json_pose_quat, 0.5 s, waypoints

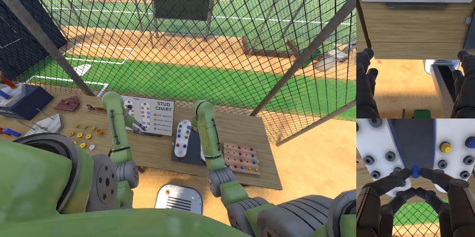R 491 -46 248, 15 -3 -99, 13 99 -1, 13, tips 18 -14 146, 18 15 146, -18 6 146, -18 -6 146. L 397 351 286, 0 0 -100, 0 -100 0, 126, tips 18 74 147, 18 -74 147, -18 -74 147, -18 74 147. Base. Camera 103 14 917, 56 10 -83, 18 -98 0
{"right": {"position": [0.491, -0.046, 0.248], "rotation": [0.076, 0.067, 0.995, -0.008], "gripper": 0.013, "thumb": [0.018, -0.014, 0.146], "index": [0.018, 0.015, 0.146], "middle": [-0.018, 0.006, 0.146], "ring": [-0.018, -0.006, 0.146]}, "left": {"position": [0.397, 0.351, 0.286], "rotation": [0.001, -1.000, 0.000, 0.000], "gripper": 0.126, "thumb": [0.018, 0.074, 0.147], "index": [0.018, -0.074, 0.147], "middle": [-0.018, -0.074, 0.147], "ring": [-0.018, 0.074, 0.147]}, "base": [0.000, 0.000, 0.000]}

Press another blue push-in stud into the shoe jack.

{"right": {"position": [0.516, 0.066, 0.237], "rotation": [0.073, 0.076, 0.994, -0.006], "gripper": 0.000, "thumb": [0.018, -0.010, 0.145], "index": [0.018, 0.009, 0.144], "middle": [-0.018, 0.001, 0.144], "ring": [-0.018, -0.001, 0.144]}, "left": {"position": [0.397, 0.352, 0.285]}}
